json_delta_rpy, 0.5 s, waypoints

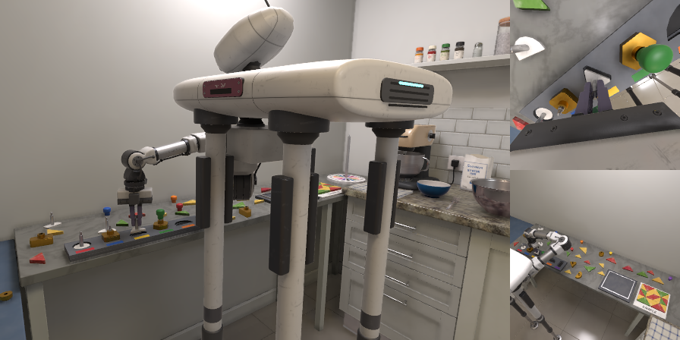R 558 201 922, 0 1 -100, -41 -91 -1, 10. Base. Camera -514 539 1320, 76 -62 -19, -63 -78 2

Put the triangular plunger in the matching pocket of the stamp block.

{"arm": {"position": {"x": 0.0, "y": 0.1, "z": -17.6}, "grip": 0.00}, "base": {"forward": -0.2, "left": -0.1, "turn_left": 0.0}}
